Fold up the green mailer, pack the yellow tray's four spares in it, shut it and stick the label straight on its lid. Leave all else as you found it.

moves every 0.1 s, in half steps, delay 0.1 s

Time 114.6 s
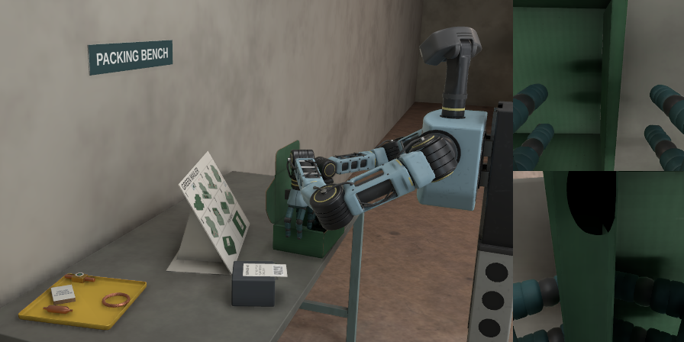C515 R557679719500600501460501408003t519489606i519509605m481508605r481489605e627619755 L534660667499600500461499408078t519547631i519453631m481454632r481547631e551617596

B509549496
B507542497
B506534498
B505525498
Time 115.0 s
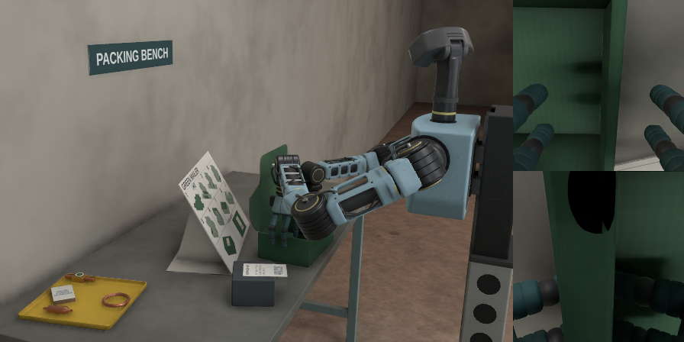C515 R546679703500600501459501409003t519489606i519509605m481508605r481489605e617619737 L523660651499600500460500408078t519547631i519453631m481454632r481547631e538617579

B503516499
B501507499
hold
hold
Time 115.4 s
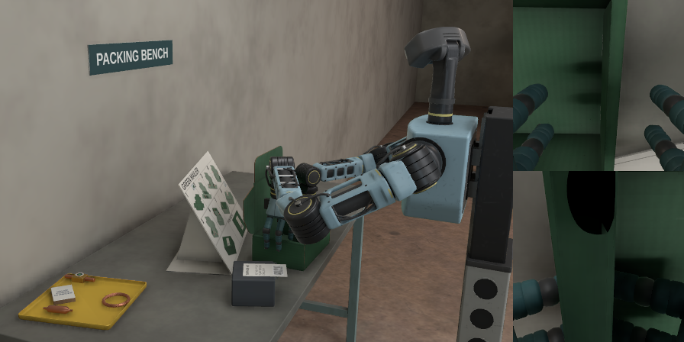C515 R543679698500600501459501409003t519489606i519509605m481508605r481489605e613619730 L519660646499600500460499408078t519547631i519453631m481454632r481547631e534617572

hold
hold
R502500499500500500500
hold
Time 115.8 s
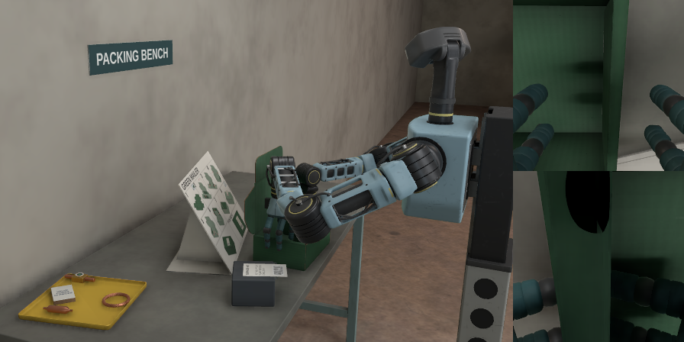C515 R543679698500600501459501409003t519489606i519509605m481509605r481490605e613619730 L520660647499600500460499408078t519547631i519453631m481454632r481547631e534617573

R502500499
Rt500507495m500488490r500513489
R502498499500500500500
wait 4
Rt500504497i500494495m500494495r500507495
Rt500500501i500501500m500500499r500500499
Rt500498500i500502500m500502500r500498500
Rt500496500i500504500m500504500r500496500
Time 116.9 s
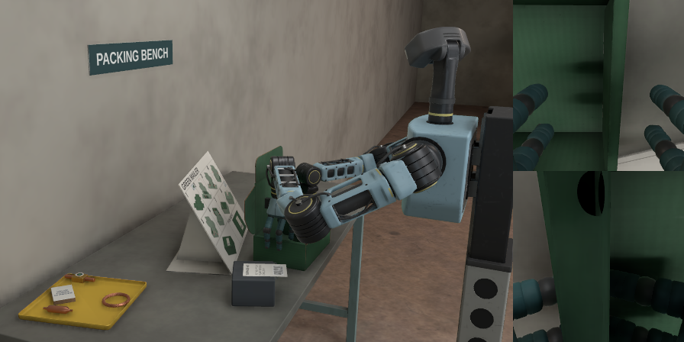C515 R543679698499600501459501409006t519488607i519510606m481510605r481488605e613619730 L520660647499600499460499408078t519547631i519453631m481454632r481547631e534617573

Rt500489500i500512501m500511501r500490501
Rt500487502i500515503m500515503r500486504
Rt500491502i500511503m500511503r500490503
Rm500506503
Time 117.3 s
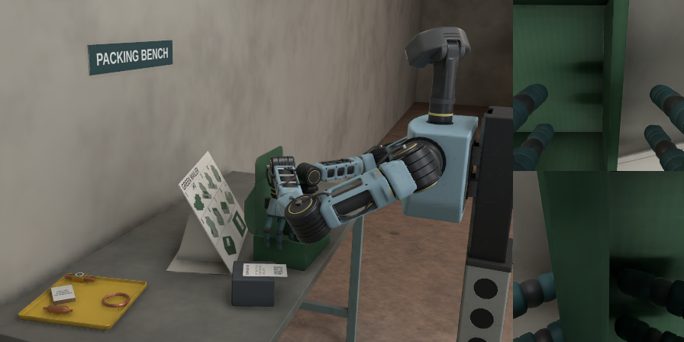C515 R543679698500600501459501409029t519476608i519522608m481521607r481478608e613619730 L520660647499600499460499408078t519547631i519453631m481454632r481547631e534617573

Rt500499501r500498501
Ri500501501r500499501
R502498499
R502492499
R501490497
hold
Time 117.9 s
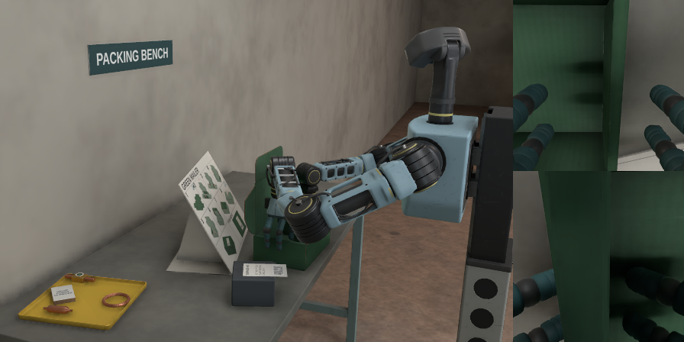C515 R543678698500600501459501409034t519475609i519525610m481525610r481475609e613619730 L520660647499600499460499408078t519547631i519453631m481454632r481547631e534617573

R501494497
hold
hold
hold
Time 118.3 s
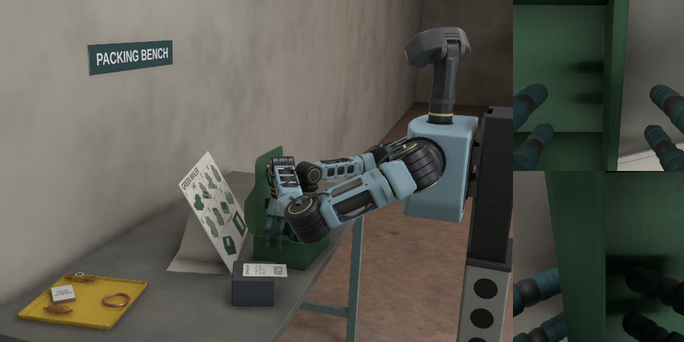C515 R543677698500600501459501409034t519475610i519525610m481525610r481475609e613619731 L520660647499600499460499408078t519547631i519453631m481454632r481547631e534617573

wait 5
R503496496 L502496499
R503484496e497486499 L502484499e501486502
R502468499e497470499 L502468499e501470502
R502450499e497454499 L502450499e499452503
R502436499e497444499 L502436499e499442503
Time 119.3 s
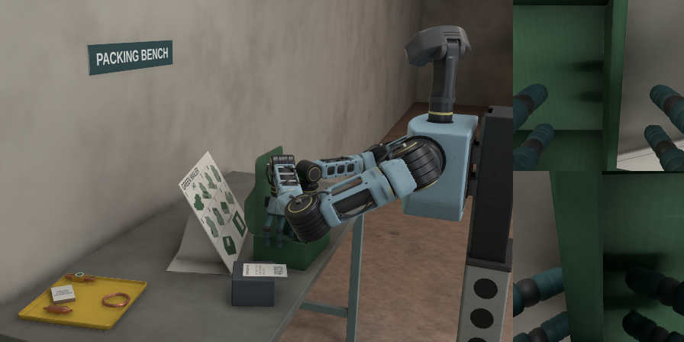C515 R543675698500600501459501409034t519475610i519525610m481525610r481475609e612617731 L520658647499600499460499408078t519547631i519453631m481454632r481547631e534616573

R502432499e497440499 L502432499e499438503
R502432499e497438499 L502432499e499438503
R502436499e497440499 L502436499e499438503
R502440499e497442499 L502440499e500440500
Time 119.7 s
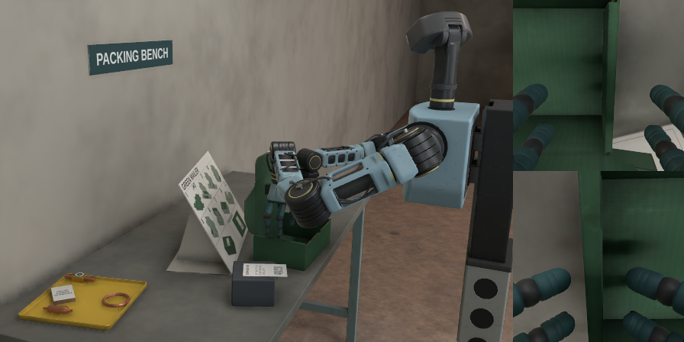C515 R543665698500600501459501409034t519475610i519525610m481525610r481475609e613608731 L520648647499600499460499408078t519547631i519453631m481454632r481547631e534606573

R502442499e497442499 L501442497e500442500
R502444499e496444497 L501444497e500444500
R502444499e496444497 L501444497e501444502
R502446499e496444497 L502446499e501444502
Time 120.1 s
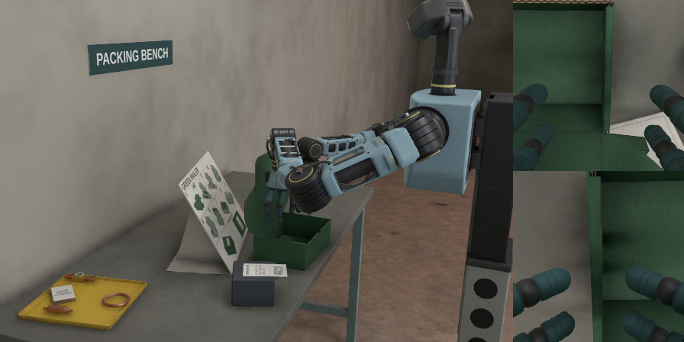C515 R543656698500600501459501409034t519475610i519525610m481525610r481475609e613598731 L520639647499600500460499408078t519547631i519453631m481454632r481547631e534597573

R502454499e498448496 L502456499e503448501
Re498464496 L504472498e503464501
hold
R501494497
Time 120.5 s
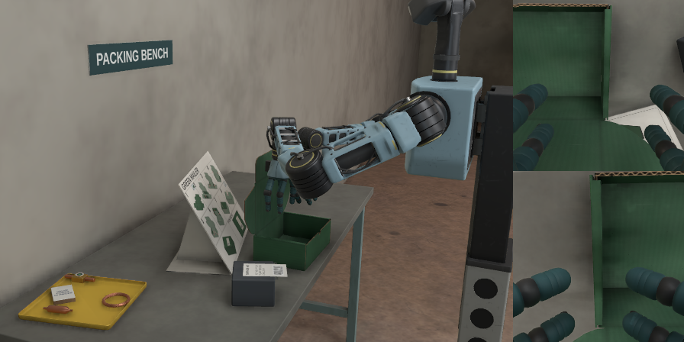C515 R543649698500600501459501409034t519475610i519525610m481525610r481475609e613590731 L520632647499600500460499408078t519547631i519453631m481454632r481547631e534589573

hold
hold
hold
L502496499
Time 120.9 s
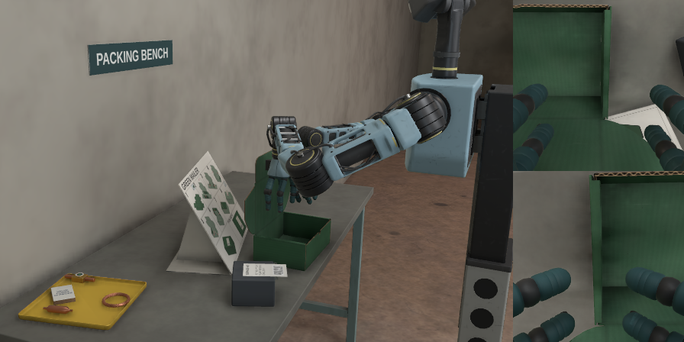C515 R543648698500600501459501409034t519475610i519525610m481525610r481475609e613589730 L520631647499600499460499408078t519547631i519453631m481454632r481547631e534588573

Lt500502501i500498501m500497500r500502501
Lt500507501i500492501m500491500r500507501
Lt500513501i500486501m500485500r500514501
Lt500514500i500484500m500484500r500516500
Lt500511499i500488499m500488499
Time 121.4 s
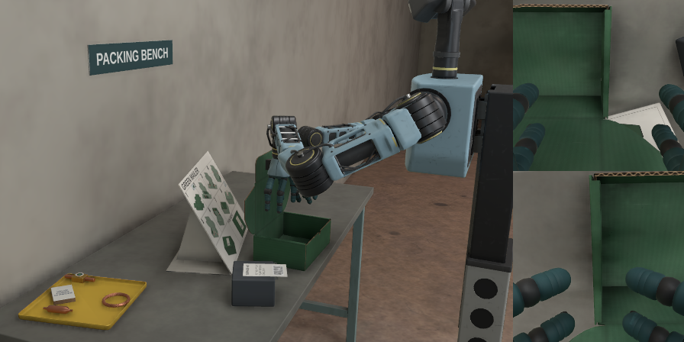C515 R543648698500600501459501409034t519475610i519525610m481525610r481475609e613589731 L520631647499600499460499408099t519558632i519443632m481443632r481557632e534588573

hold
hold
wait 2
Rt500496505i500503505m500504505r500496505
Rt500486515i500515515m500515515r500485515
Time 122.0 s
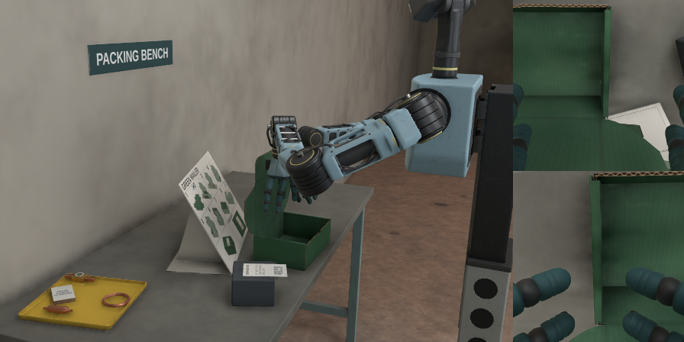C515 R543648698500600501459501409035t519475610i519525610m481525610r481475610e613589731 L520631647499600499460499408112t519566631i519434631m481435631r481566631e534588573

Rt500473520i500529521m500529521r500471521
Rt500466515i500534516m500533516r500467516
Rt500477507i500527507m500527507r500473507
hold
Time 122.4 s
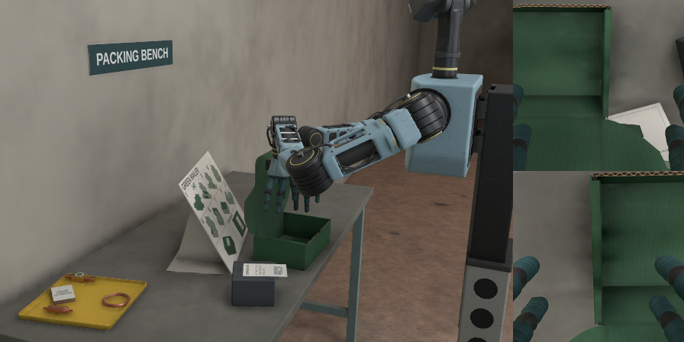C515 R543648698500600501459501409098t519442631i519556631m481556631r481444631e613589731 L520631647499600499460499408112t519566631i519434631m481435631r481566631e534588573

Rt500495500
Rr500498500
Rt500502499i500496500m500496500r500505500 L500498496
R509492500497486508500t500512499i500487500m500487500r500513500 L493492465501496502500
R517484502493468522500t500511500r500513500 L486486426501490506500
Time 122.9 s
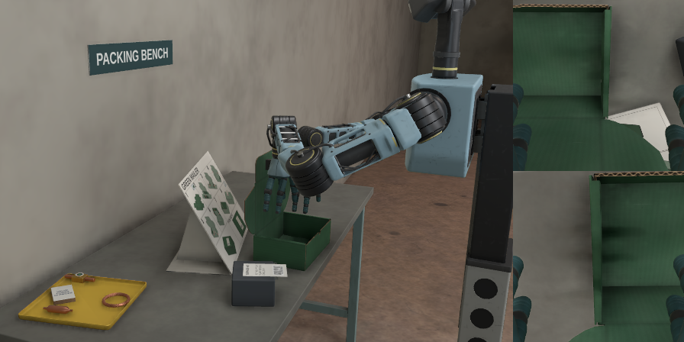C515 R543648698500600501459501409112t519435631i519565631m481565631r481435631e613589731 L520631647499600499460499408112t519566631i519434631m481435631r481566631e534588573

R522476504492454531500t500511500i500489500m500488500r500512500 L479478391503486510500
R525472505490448537500t500512500i500489500m500488500r500512500 L477476374503484510500
R524470508488444538500t500511500i500488500m500488500r500512500 L474474369503482510500
R522472511488444538500t500511500i500489500m500488500r500512500 L473474367503482510500
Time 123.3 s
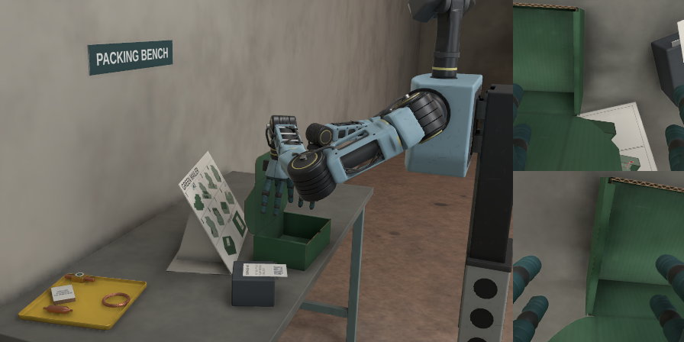C515 R545645699486599496479493403084t519450631i519551631m481550631r481451631e621587736 L516628633495600501465499406112t519566631i519434631m481435631r481566631e535587559

R518474517489444540500t500512500i500489500m500488500r500512500 L470474366501482511500
R516474521489444540500t500512500i500488500m500488500r500512500 L470474366501482511500
R515476524489444540500t500512500i500488500m500488500r500512500 L473474367501482511500
R513476525489444540500t500505500i500489500m500490500r500506500 L473472367501482511500
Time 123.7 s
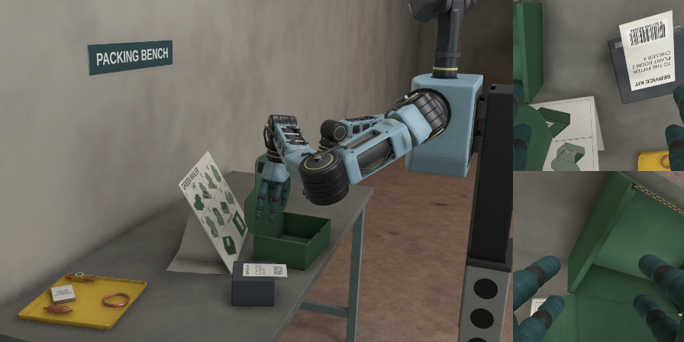C515 R548641701469593483512486402055t519465631i519537631m481536631r481465631e635583741 L512625613489599502475499403112t519566631i519434631m481435631r481566631e540582539

R512476527489444540500t500505500i500495500m500495500r500505500 L473472367501482511500
R510476528489444540500t500502500r500502500 L471472368501482511500
R510476531489444540500t500508498i500491498m500491498r500510498 L471472368503482510500
R510476531489444540500t500502499i500497499m500497499r500503499 L473474372503482510500
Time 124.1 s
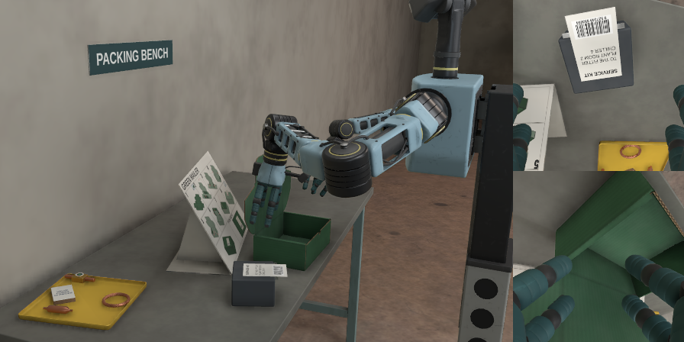C515 R549637704458584466544486411039t519473631i519528631m481528631r481472631e645577744 L507620592483599502485500401112t519566631i519434631m481435631r481566631e549572521

R509476529489444540500i500499500m500499500r500501500 L480478402
R508476528489444540500t500498501m500502501 L489486440500492504500
R507482521492456531500
hold
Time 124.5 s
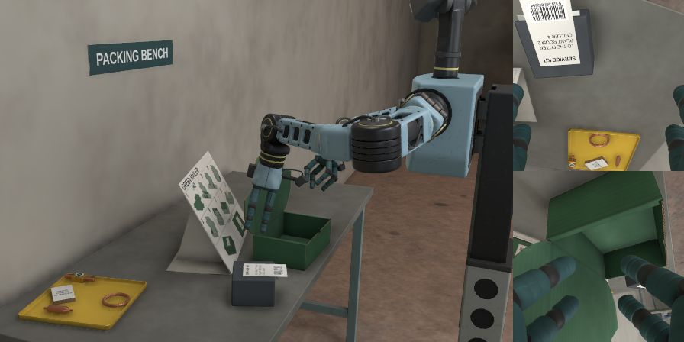C515 R551633709455572447571493430034t519475631i519525631m481524631r481475631e649575744 L503617575479598502492501400112t519566631i519434631m481435631r481566631e559558512

hold
hold
hold
hold
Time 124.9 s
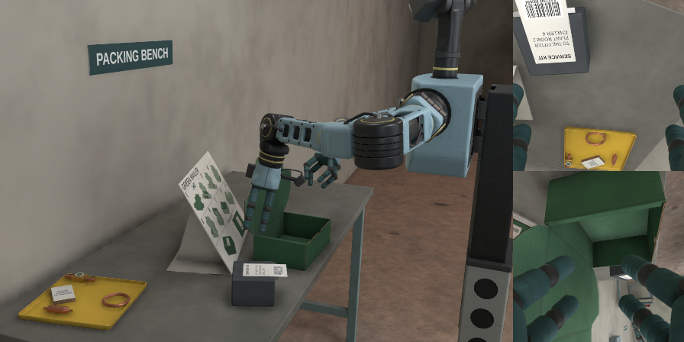C515 R551632710456567441579498439035t519474631i519526631m481525631r481475631e650576744 L503617574479598502493500400112t519566631i519434631m481435631r481566631e560557511

L503514458498504496500t500497500i500503500m500504500r500497500
L501530416499508494500t500488500i500512500m500512500r500488500
L499542378497510490500t500488500i500512500m500512500
L498546363497510490500t500493500i500508500m500507500
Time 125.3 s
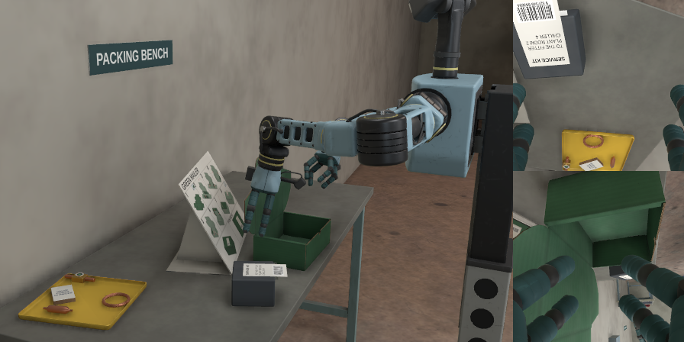C515 R551632710456567441579498439035t519474631i519526631m481525631r481475631e650576744 L503619569480598502491500400107t519561632i519438631m481439631r481562632e562554510

R502498499 L499546360497510490500t500494501i500511502m500511502r500489502e543452487
L499546360497510490500t500498500i500503500m500502500r500497500
L499546360497512490500t500493501i500511501m500511501r500490501
L499548360497512490500t500501499i500498499m500498499r500502499
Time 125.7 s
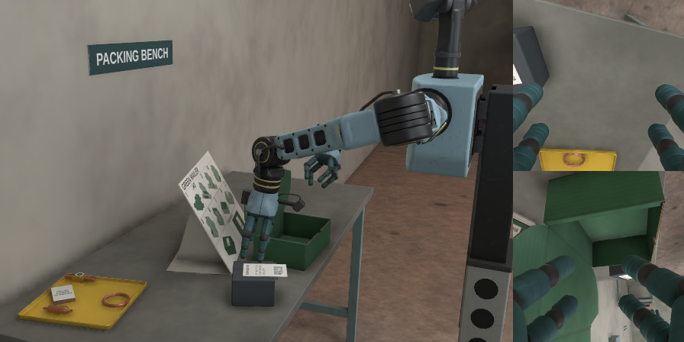C515 R551632710456567441579498439035t519474631i519526631m481525631r481475631e650576744 L502626548486599502485500401085t519551632i519450632m481450632r481550633e570545507

L499548360497512490500t500495500i500508500m500508500r500492500
L500548360496510488500t500503499i500495499m500495499r500505499
L500546360496510488500r500504499
L499546360494512489500i500494499
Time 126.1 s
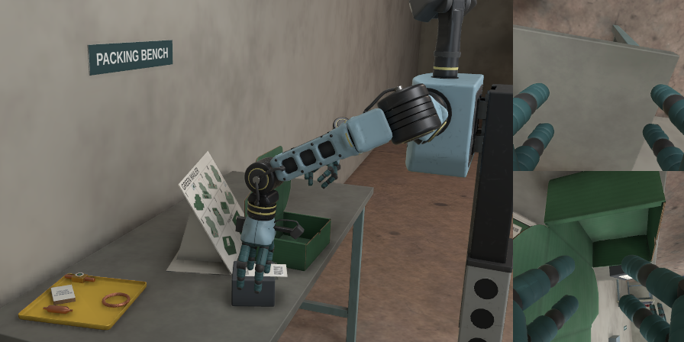C515 R551632710456567441579498439035t519474631i519526631m481525631r481475631e649576744 L502634526492600502479500402078t519548632i519454632m481454632r481546632e571543507

L500548362495512491500
L500546371495512491500
L502532406
L502518447
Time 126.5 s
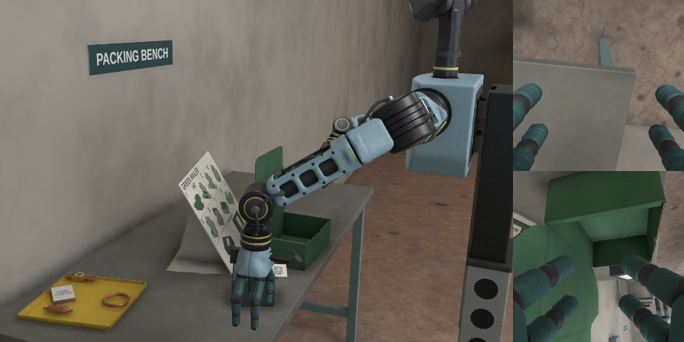C515 R551632710456567441579498439035t519474631i519526631m481525631r481475631e649576744 L502642504498600501473500404087t519552631i519448631m481449631r481551631e569548507

hold
hold
L503498501
hold
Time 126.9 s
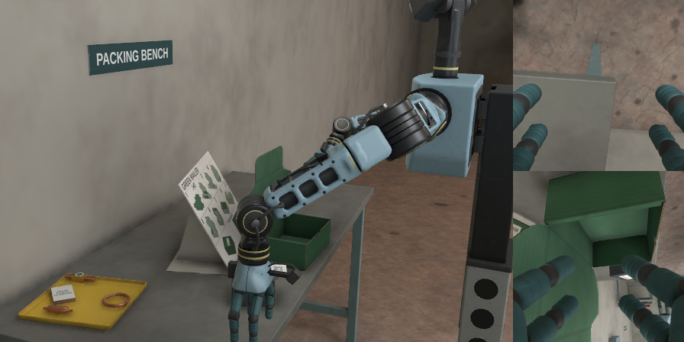C515 R551632710456567441579498439035t519474631i519526631m481525631r481475631e649576744 L502645497500600500471500404087t519552631i519448631m481448631r481552631e567550507

hold
B500504495
B501511485
B502520473
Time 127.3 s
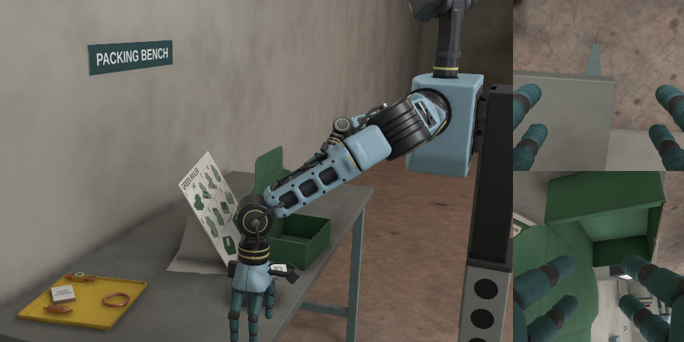C515 R551632710456567441579498438035t519474631i519526631m481525631r481475631e650576743 L501644497499600499471499404087t519552631i519448631m481448631r481552631e567550507

B503528463
B505535453
B506541444
B507547437
